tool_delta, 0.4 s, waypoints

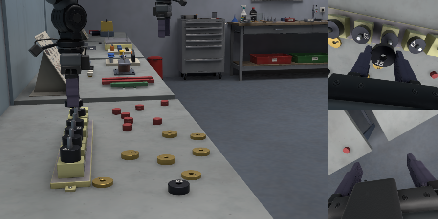R -1 143 2086, 0 100 0, 20 0 98, 94. L -237 249 1207, 0 100 0, -14 0 99, 47. Base. Camera 415, 0 22 97, 100 1 0

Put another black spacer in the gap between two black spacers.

R500500500500500500500 L503599506500500500490 B500500500
